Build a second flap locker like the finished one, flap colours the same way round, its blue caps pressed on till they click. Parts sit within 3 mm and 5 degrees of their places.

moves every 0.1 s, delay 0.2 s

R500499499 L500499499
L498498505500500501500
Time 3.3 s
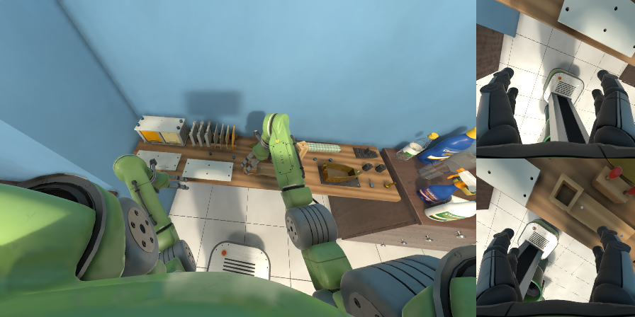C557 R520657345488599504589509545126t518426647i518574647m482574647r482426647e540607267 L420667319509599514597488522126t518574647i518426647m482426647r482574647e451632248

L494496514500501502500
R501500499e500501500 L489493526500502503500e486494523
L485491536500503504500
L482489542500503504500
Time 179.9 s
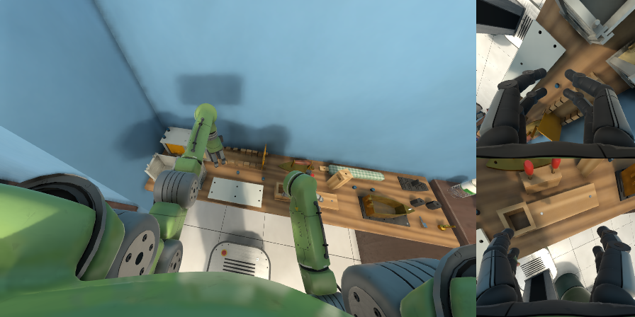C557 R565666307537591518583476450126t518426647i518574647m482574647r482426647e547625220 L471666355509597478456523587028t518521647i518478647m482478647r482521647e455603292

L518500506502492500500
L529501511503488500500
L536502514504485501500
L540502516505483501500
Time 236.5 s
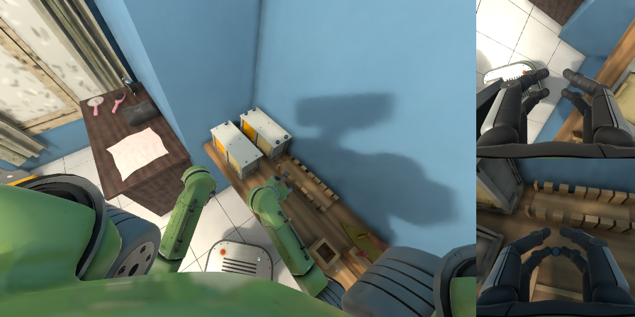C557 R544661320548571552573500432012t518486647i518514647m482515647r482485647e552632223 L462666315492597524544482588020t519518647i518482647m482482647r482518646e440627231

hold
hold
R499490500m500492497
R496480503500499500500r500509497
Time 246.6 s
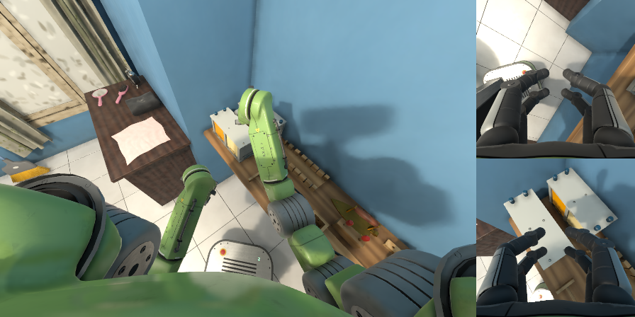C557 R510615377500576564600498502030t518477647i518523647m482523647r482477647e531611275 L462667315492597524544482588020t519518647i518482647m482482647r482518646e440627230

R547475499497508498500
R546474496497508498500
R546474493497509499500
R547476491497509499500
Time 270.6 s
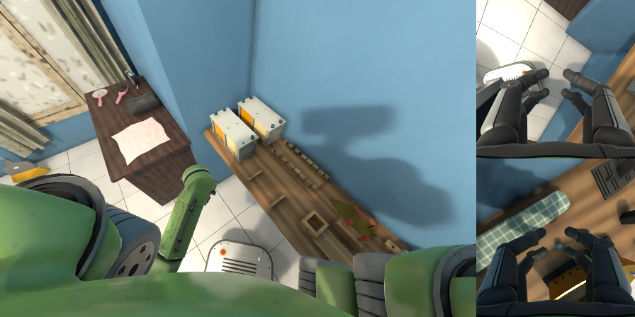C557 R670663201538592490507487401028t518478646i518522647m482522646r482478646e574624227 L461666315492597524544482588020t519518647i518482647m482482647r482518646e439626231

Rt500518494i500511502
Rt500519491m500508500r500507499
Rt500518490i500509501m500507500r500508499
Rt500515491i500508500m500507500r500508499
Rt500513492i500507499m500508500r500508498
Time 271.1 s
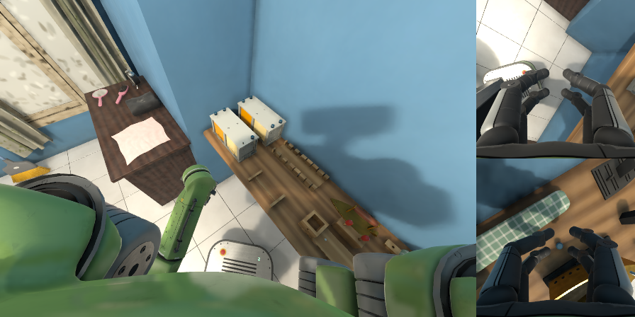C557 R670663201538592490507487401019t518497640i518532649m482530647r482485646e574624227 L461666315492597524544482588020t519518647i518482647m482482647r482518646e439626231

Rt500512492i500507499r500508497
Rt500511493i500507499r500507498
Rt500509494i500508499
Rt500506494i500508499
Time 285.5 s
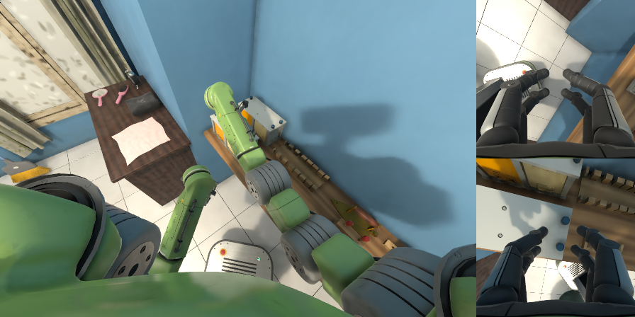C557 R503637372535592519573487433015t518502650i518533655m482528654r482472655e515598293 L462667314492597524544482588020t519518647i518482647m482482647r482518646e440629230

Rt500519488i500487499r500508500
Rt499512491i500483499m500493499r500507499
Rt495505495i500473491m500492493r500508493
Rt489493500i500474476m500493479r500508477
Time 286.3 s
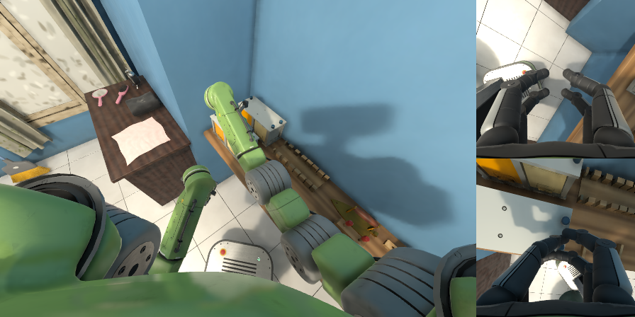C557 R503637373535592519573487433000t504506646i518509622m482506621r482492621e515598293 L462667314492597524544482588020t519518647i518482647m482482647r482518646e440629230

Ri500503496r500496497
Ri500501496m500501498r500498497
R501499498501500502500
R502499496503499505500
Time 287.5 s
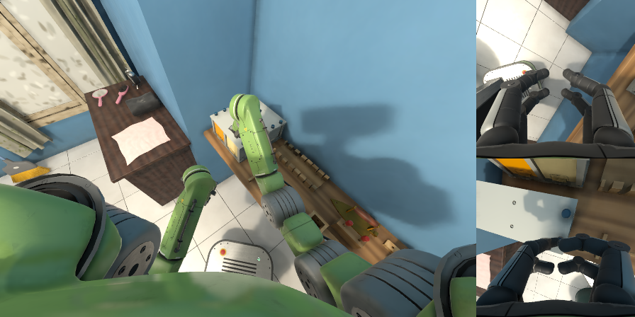C557 R504638368497592539574528438000t501500646i518511608m482511608r482489608e529617280 L462667314492597524544482588020t519518647i518482647m482482647r482518646e440629230

R502500495504499508500
hold
hold
hold
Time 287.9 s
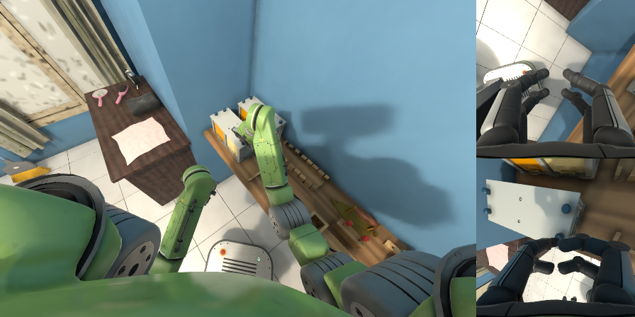C557 R504638366485588545570541442000t501500646i518511608m482511608r482489608e533622275 L462667314492597524544482588020t519518647i518482647m482482647r482518646e440629231

hold
R500505499
R500511499
R501514498
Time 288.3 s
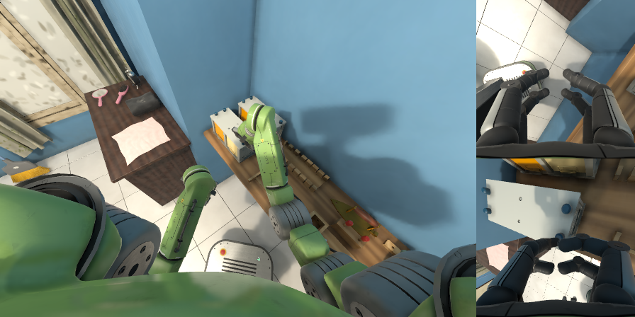C557 R504639366486588544570541442000t501500646i518511608m482511608r482489608e533622275 L462667314492597524544482588020t519518647i518482647m482482647r482518646e440629230

R501514499
R502513500
R502517500t499499501
R500518500
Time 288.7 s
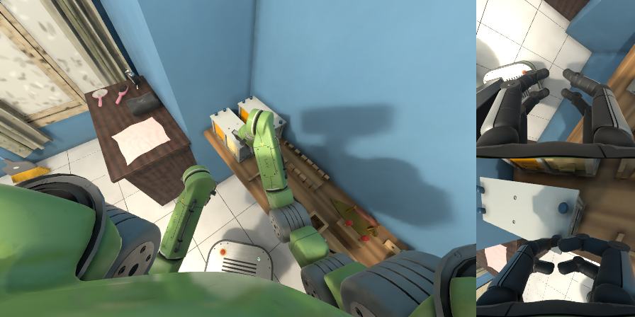C557 R504642367485588546570542442000t501501646i518511608m482511608r482489608e533624274 L462667315492597524544482588020t519518647i518482647m482482647r482518646e440629231

R498518500
R497519499
R498519497
R500519497t499500501
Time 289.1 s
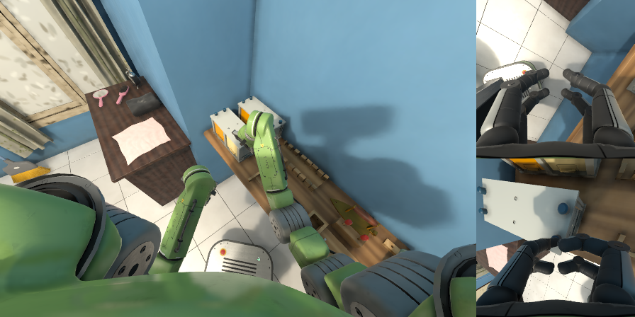C557 R504643368485587547570543443000t501500646i518511608m482511608r482489608e533625274 L462667315492597525544481588020t519518647i518482647m482482647r482518646e440629232

R502519498
R502519500t499502500
R501519502
R499519501t499504499
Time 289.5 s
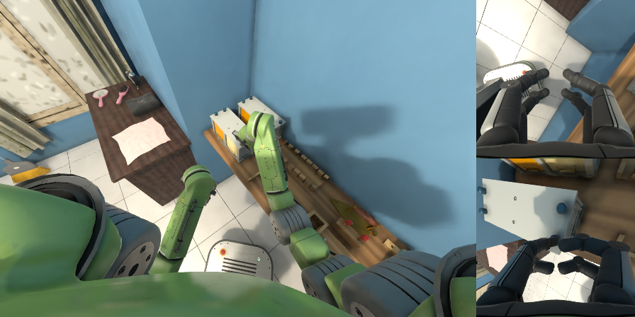C557 R505643367485587548570543443000t500497648i518511608m482511608r482489608e534625274 L462667315492597525544481588020t519518647i518482647m482482647r482518646e440629232

R498517500
R498510499t500504499
R499502499
R499494500
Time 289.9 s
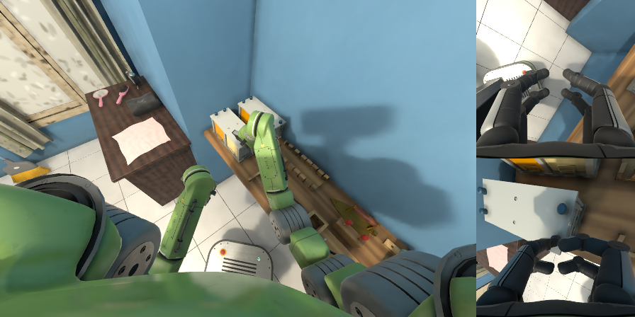C557 R504642367485587547570543443000t500499648i518511608m482511608r482489608e533625274 L462667315492597524544481588020t519518647i518482647m482482647r482518646e440629232

R501486501
R511486507t500501499
R522494513t500499500
R527499516t500498500
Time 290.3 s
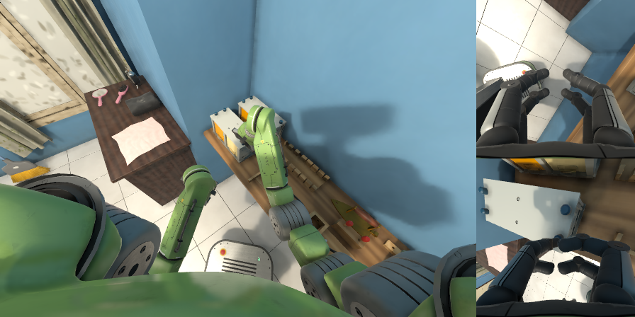C557 R505639367485588545570541442000t500502647i518511608m482511608r482489608e533623274 L462667314492597524544482588020t519518647i518482647m482482647r482518646e440629230

R526500516
R516504510
R505508503
R500512499
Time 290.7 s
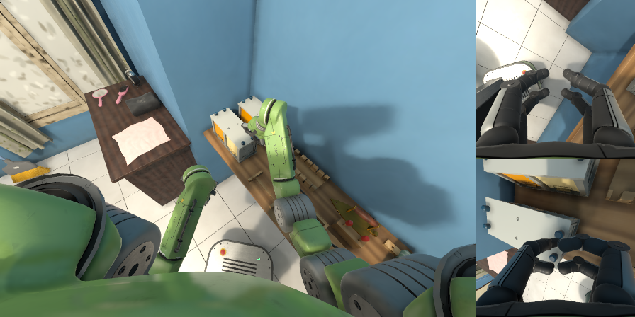C557 R515639374485588544570541442000t500500646i518511608m482511608r482489608e536621279 L462667314492597524544482588020t519518647i518482647m482482647r482518646e440629231

R500513498
R501513499
R502517499
R500518500
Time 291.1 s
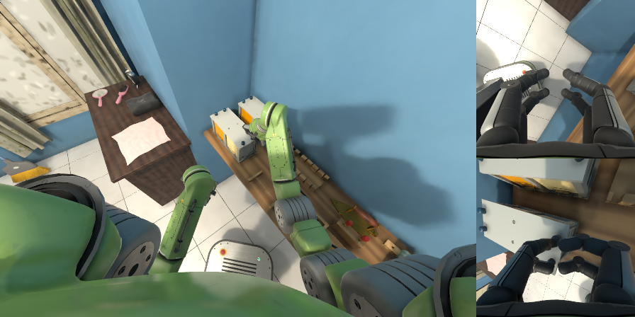C557 R516642375486588546570542442000t500500646i518511608m482511608r482489608e537622279 L462667315492597524544481588020t519518647i518482647m482482647r482518646e440629231

R498519500t500501501
R497519499
R498518497
R500519497
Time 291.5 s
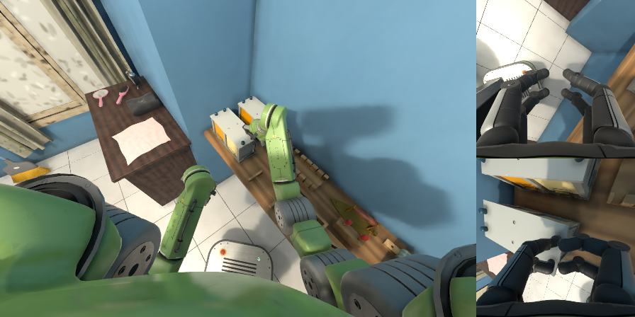C557 R515643376485587547570543443000t500500647i518511608m482511608r482489608e537623279 L462667315492597525544481588020t519518647i518482647m482482647r482518646e440629232

R502519498t500502500
R502519500
R501519502t499503499
R500519501t500504499
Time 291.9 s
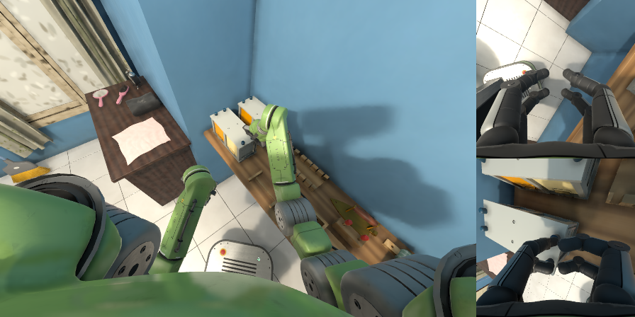C557 R516643375485587547570543443000t500498648i518511608m482511608r482489608e538623279 L462667315492597525544481588020t519518647i518482647m482482647r482518646e440629232

R499517500t500504499
R499510499t500504499
R499502500
R499493500t500505498
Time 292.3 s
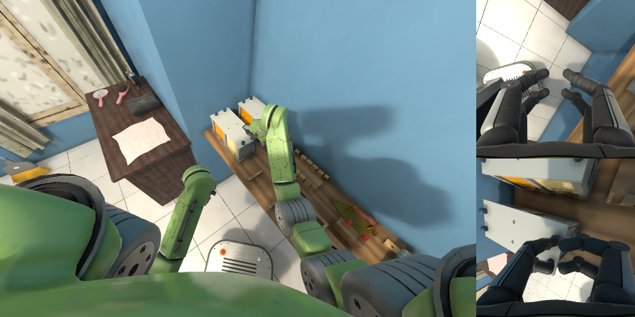C557 R516642375485587547570542443000t500499648i518511608m482511608r482489608e537623279 L462667315492597524544481588020t519518647i518482647m482482647r482518646e440629232

R500486499t500504498
R500486499t500500499
Rt500498501
Rt500497501
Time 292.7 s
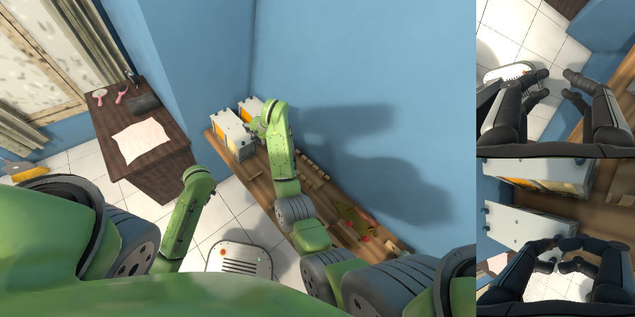C557 R516639374486588545570541442000t500503646i518511608m482511608r482489608e537620279 L462667314492597524544482588020t519518647i518482647m482482647r482518646e440629230

hold
hold
hold
R500500499
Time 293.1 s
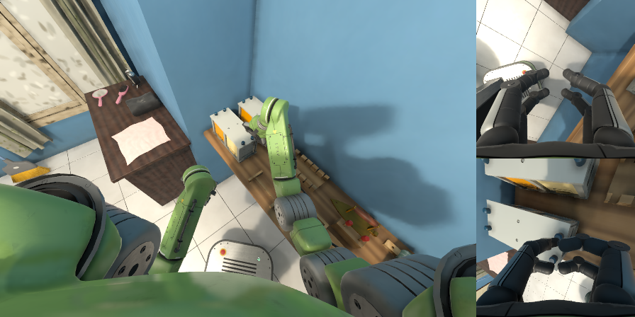C557 R515638374486588544570541442000t500500647i518511608m482511608r482489608e537620280 L462667314492597524544482588020t519518647i518482647m482482647r482518646e440629231

hold
hold
R500488499
R500476499
R500470499
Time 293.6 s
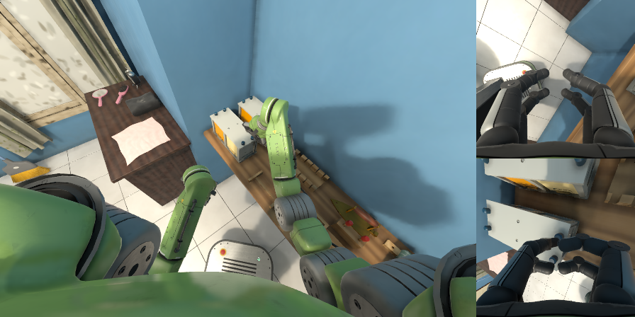C557 R515637374486588544570541442000t500500647i518511608m482511608r482489608e537620280 L462667314492597524544482588020t519518647i518482647m482482647r482518646e440629230

R501472499
R500483499
R500494499
hold
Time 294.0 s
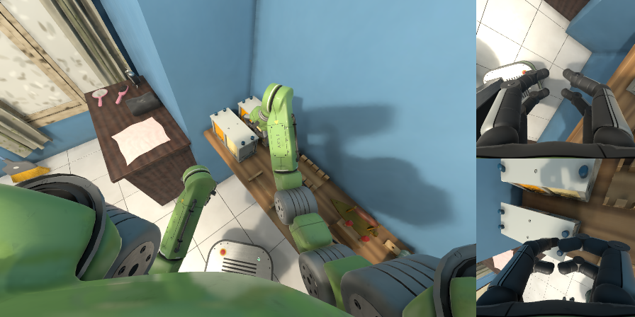C557 R515626374486588544570541442000t500500647i518511608m482511608r482489608e536614284 L462667314492597524544482588020t519518647i518482647m482482647r482518646e440629230

hold
Lt500497500m500500501r500500501
Lt500483501i500501504m500500504r500496502
Lt500463496i500506507m500503507r500497508
Lt500452488i500506508m500508507r500497508
Lt500459484i500508504m500505505r500493505
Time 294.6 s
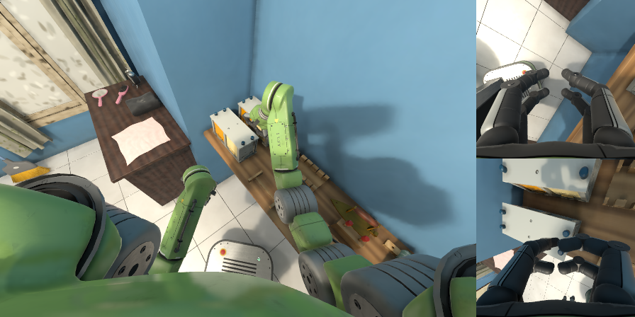C557 R515626374486588544570541442000t500500647i518511608m482511608r482489608e536614284 L462667314492597524544482588011t519508648i518482649m482481649r482517648e440629230

Lt500473486i500509500m500508502r500493501
Lt499482488i500513499m500506500r500495500
Lt498490493i500509500m500506499r500497499
Lt494498496i500522492m500510492r500489490
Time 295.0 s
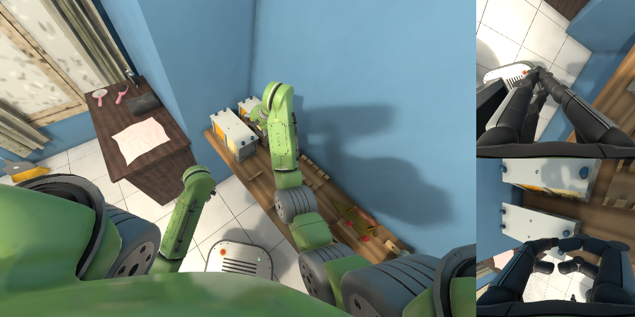C557 R515626374486588544570541442000t500500647i518511608m482511608r482489608e536614284 L462667314492597524544482588000t519477643i518468657m482487656r482512655e440629230

Lt488510500i500525475m500505476r500491476
Lt485518501i500522458m500497460r500500461
Lt489518502i500513457m500496463r500505461
Lt496510500m500496476r500506477
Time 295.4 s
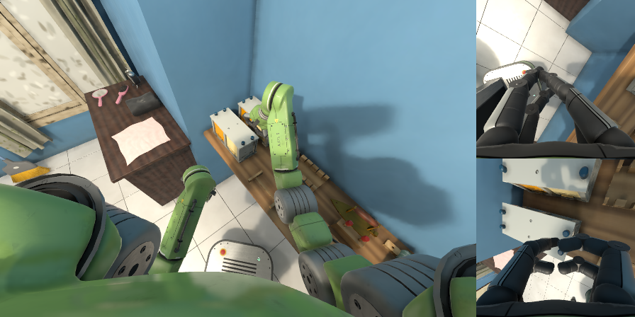C557 R515626374486588544570541442000t500500647i518511608m482511608r482489608e536614284 L462667314492597524544482588000t513482645i518475653m482494649r482506647e440629230

Lt497507500i500496492m500498491r500504493
Li500497497m500497497r500503497
Lt498502501i500499498m500499496
L501498505r500501497
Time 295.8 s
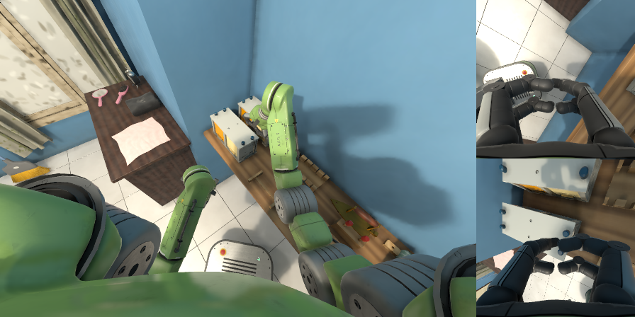C557 R515626374486588544570541442000t500500647i518511608m482511608r482489608e536614284 L462667314492597524544482588000t501500645i518489612m482490612r482510612e440629230

L501495515501499500500
L501491529502498500500
L502487542503497500500i500501499
L503485550504497500500
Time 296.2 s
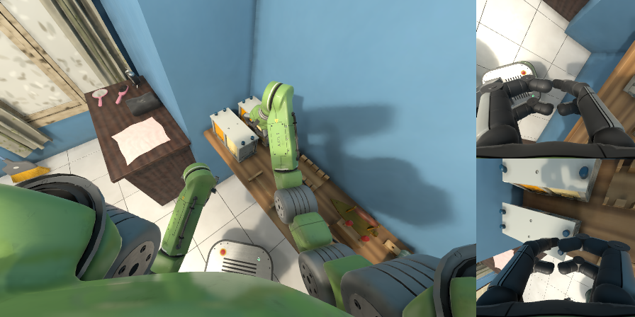C557 R515626374486588544570541442000t500500647i518511608m482511608r482489608e536614284 L462666319492597525543481588000t500501646i518488609m482489608r482511608e443630237

L503484552504497500500e515504549
L503484552504497500500
L503484551505497500500
L503484551505497500500
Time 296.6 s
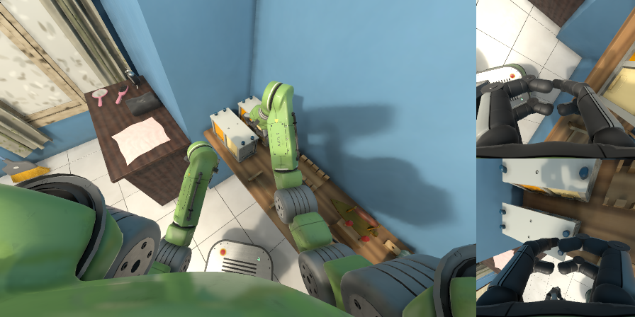C557 R515626374486588544570541442000t500500647i518511608m482511608r482489608e536614284 L463659341491595529539477589000t500501646i518489608m482489608r482511608e450630258

L503485551505497500500
L503484551505497500500
L502484551505497500500
L503484552504497499500
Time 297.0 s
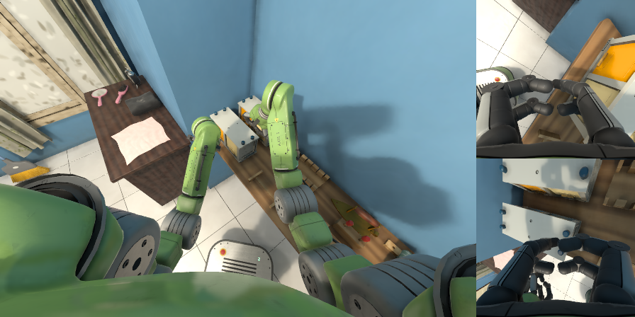C557 R515625374486588545570541442000t500500647i518511608m482511608r482489608e536614283 L464653361490594533535472589000t500501646i518489608m482489608r482511608e454627272

L503484552505497499500
L503485551505497500500
L503485550505497500500
L503484551505497500500
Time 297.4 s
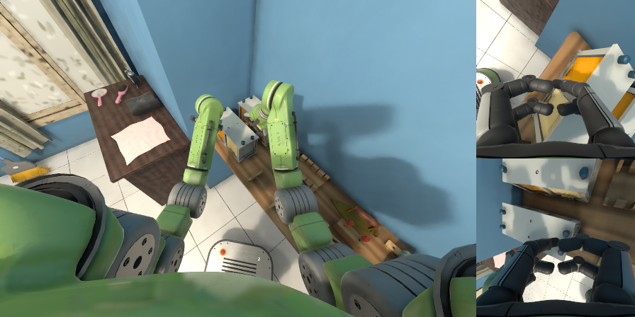C557 R515625374486588544570541442000t500500647i518511608m482511608r482489608e536614283 L466646387489592538530467589000t500501646i518489608m482489608r482511608e458618296

L503484551505497500500
L503486545505498500500
L503490534504499500500
L502493521503499500500
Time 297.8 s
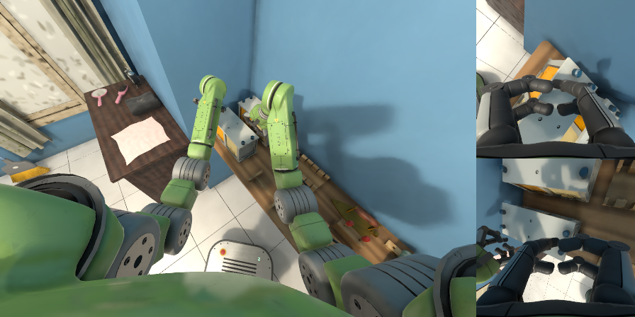C557 R515625374486588545570541442000t500500647i518511608m482511608r482489608e536614283 L467639409487590542526462589000t500501646i518489608m482489608r482511608e461606312

L501496508
L501499500
hold
hold
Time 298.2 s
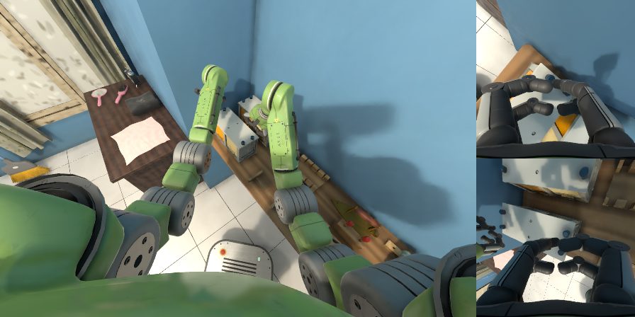C557 R515625373486588544570541442000t500500647i518511608m482511608r482489608e536614283 L468637417486589544525460588000t500501646i518489608m482489608r482511608e461603316

hold
hold
L501500499
L501500498
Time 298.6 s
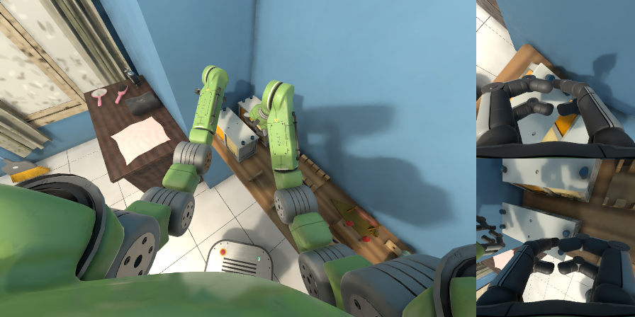C557 R515625373486588544570541442000t500500647i518511608m482511608r482489608e536614283 L468637417486588545525460588000t500501646i518489608m482489608r482511608e461603316

L501499498
hold
hold
L501504498
L501509498
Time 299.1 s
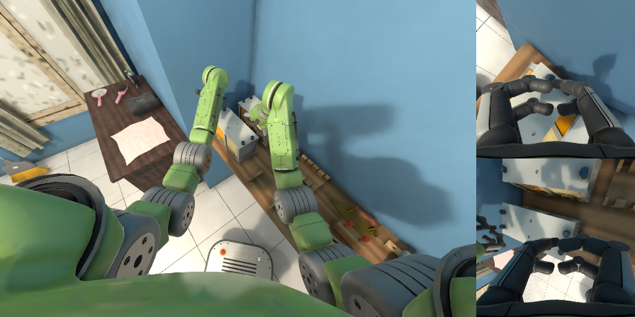C557 R515625373486588544570541442000t500500647i518511608m482511608r482489608e536614283 L468637417486588545525460588000t500501646i518489608m482489608r482511608e461603316

L500512498
L500512499
L501513499
L502516499500500500500t500499501
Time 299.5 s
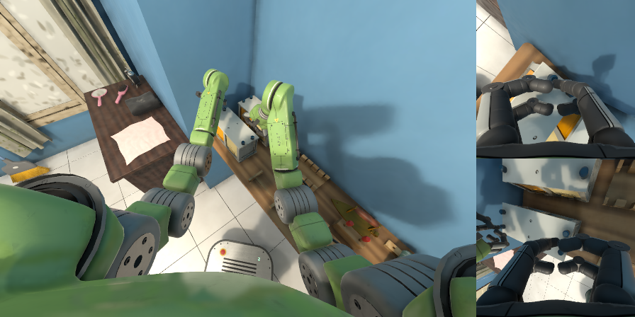C557 R515625373486588544570541442000t500500647i518511608m482511608r482489608e536614283 L468641417486588545525459588000t500500646i518489608m482489608r482511608e461605315

L500517499
L498518499
L497518498
L498518496
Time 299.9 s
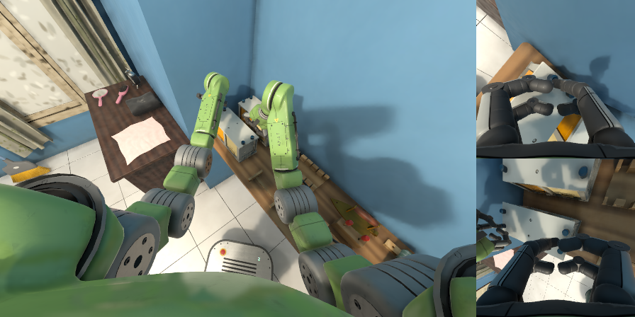C557 R515625374486588545570541442000t500500647i518511608m482511608r482489608e536614285 L468642419486587547525457587000t500500647i518489608m482489608r482511608e461606317

L500518496
L502518497
L502518499
L501518500t499497499
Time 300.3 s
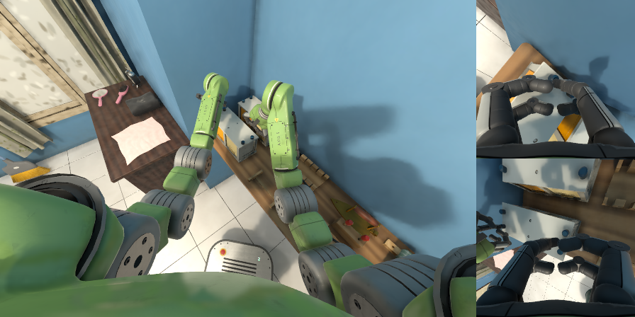C557 R515625375486588545570541442000t500500647i518511608m482511608r482489608e536614285 L468642418486587548525457587000t500501647i518489608m482489608r482511608e461606316

hold
L499517498
R500500501 L498510497
L499502498
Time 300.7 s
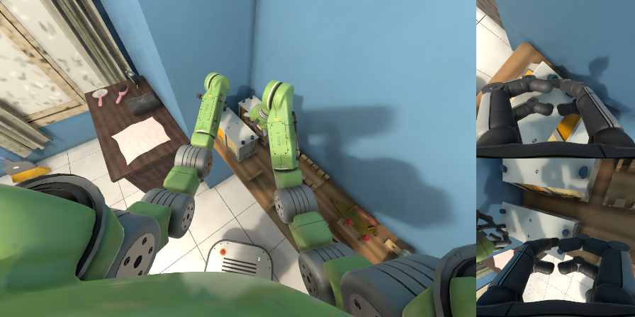C557 R515625375486588545570541442000t500500647i518511608m482511608r482489608e536614285 L468642419486587547525457587000t501500647i518489608m482489608r482511608e462606317

L500493499
L502486499
L511485505
L521492512t500501500
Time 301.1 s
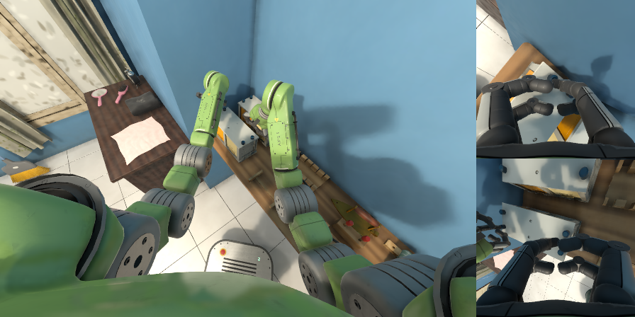C557 R515625374486589544570541441000t500500647i518511608m482511608r482489608e536614283 L468640417486588545525459588000t500499647i518489608m482489608r482511608e462604315

L526497516
L524499517
L515504510
L505509502
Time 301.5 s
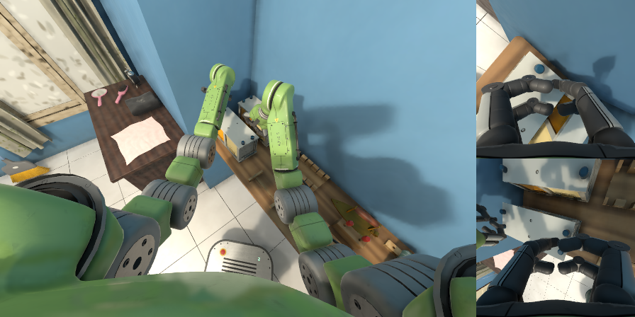C557 R515625373486588545570541442000t500500647i518511608m482511608r482489608e536614283 L477637423486588545525459588000t500499647i518489608m482489608r482511608e467595322

L500512498
L499512498
L501512499
L502517499
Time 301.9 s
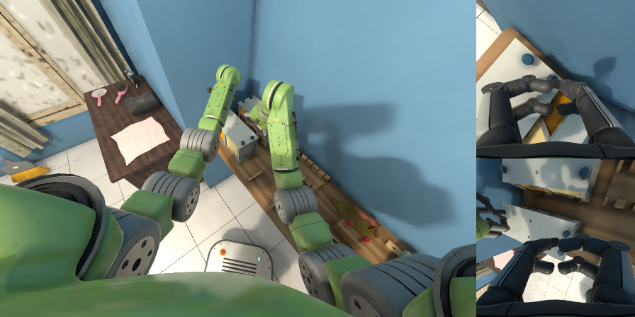C557 R515625373486588544570541442000t500500647i518511608m482511608r482489608e536614283 L479641425486588545525459588000t500499646i518489608m482489608r482511608e468595322

L499517499
L497518499
L497518498t500500501
L497518495
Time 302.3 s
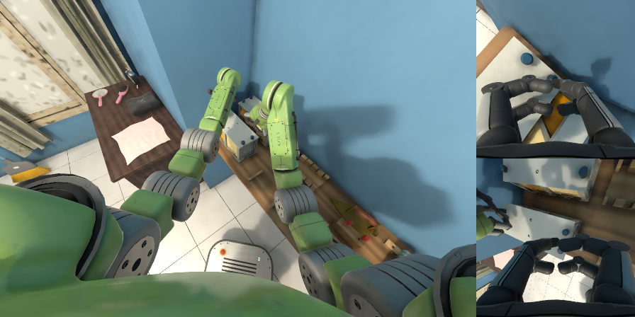C557 R515625374486588545570541442000t500500647i518511608m482511608r482489608e536614285 L480642427486587547525457587000t500500646i518489608m482489608r482511608e468596324

L499518495
L501518496
L502518499
L501518500
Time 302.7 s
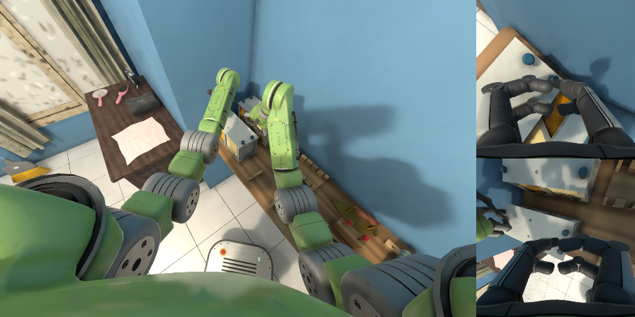C557 R515625374486588545570541442000t500500647i518511608m482511608r482489608e536614285 L479642427486587547525457587000t500501647i518489608m482489608r482511608e467597324

L499518499t499499500
L498517497
L498510497
L498502498t499500500
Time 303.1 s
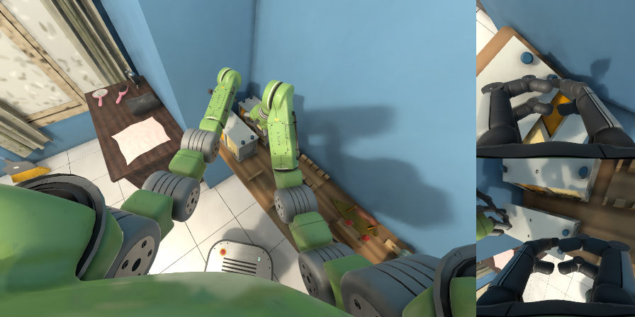C557 R515625375486588545570541442000t500500647i518511608m482511608r482489608e536614285 L480642427486587547525457587000t501500647i518489608m482489608r482511608e468596324

L498493498
L499486498t499500500
L500485498
hold
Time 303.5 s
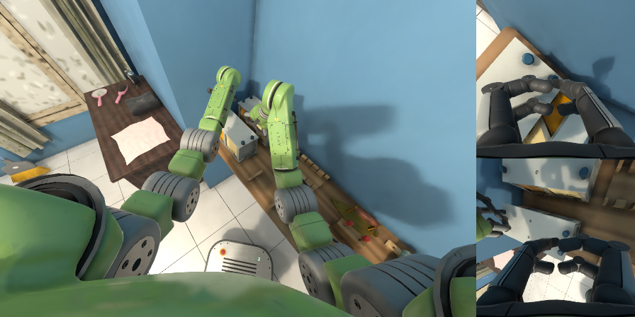C557 R515625374486589544570541441000t500500647i518511608m482511608r482489608e536614283 L479640425486588545525459588000t500500647i518489608m482489608r482511608e468594322

Lt501500500
hold
hold
hold
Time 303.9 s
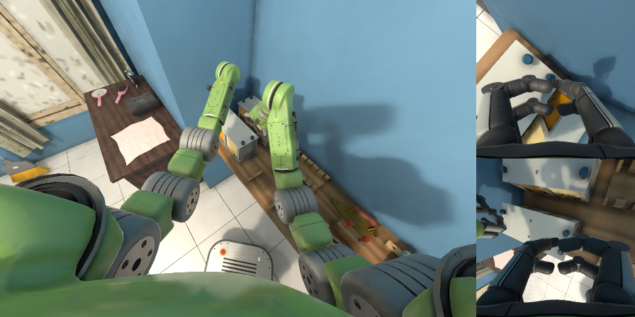C557 R515625373486588545570541442000t500500647i518511608m482511608r482489608e536614283 L479637425486588545525459588000t500500647i518489608m482489608r482511608e468594323

hold
L499498498
hold
hold
